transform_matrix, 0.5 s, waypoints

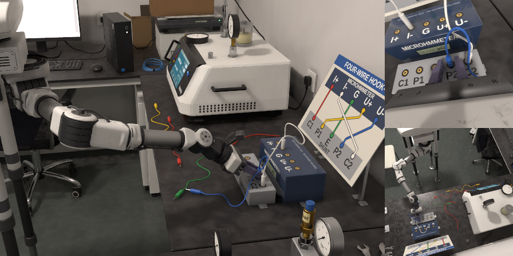R 907 -287 74, 82 -7 -56, -7 -100 1, 27. Camera 417 -1430 804, 22 88 -42, 97 -24 -1
matrix: 0.563 -0.073 0.823 0.907 -0.035 -0.997 -0.065 -0.287 0.826 0.008 -0.564 0.074; gripper: 0.027

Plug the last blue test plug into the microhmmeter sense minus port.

matrix: 0.686 -0.105 0.720 0.838 -0.133 -0.991 -0.018 -0.284 0.715 -0.083 -0.694 0.106
